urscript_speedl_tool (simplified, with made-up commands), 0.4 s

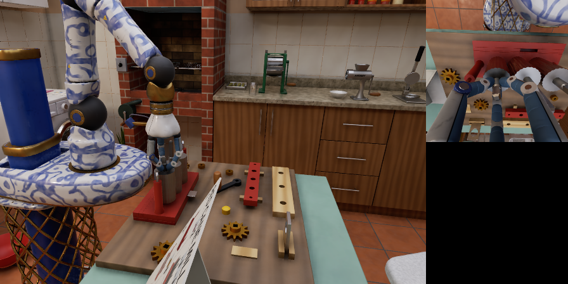R -130 335 714, 0 100 0, 63 0 78, 9, tips 0 -13 146, 11 7 146, -10 6 146. Base. Camera 496, 0 35 94, 100 -1 0

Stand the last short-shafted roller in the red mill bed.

speedl(in_tool([0.001, 0.001, 0.023, 0.00, 0.00, 0.00]), a=5)
rq_move(219)
set_thumb([0.000, 0.000, 0.000])
set_index([0.003, -0.003, 0.000])
set_middle([0.000, 0.000, 0.000])
set_base([0.000, 0.000, 0.000])
